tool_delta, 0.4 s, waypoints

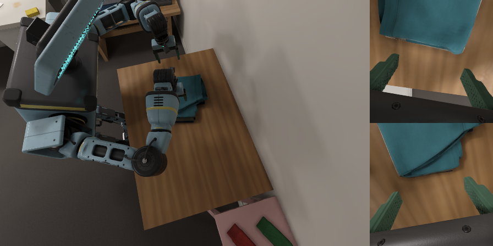R -48 754 401, 13 99 8, 99 -14 10, 97. L -85 753 653, 16 99 -5, -98 15 -11, 97. Base. Camera 1763, 0 94 35, 100 0 0

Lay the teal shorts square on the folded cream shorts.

R496535481506499500503 L481460476495498499503 B500500500
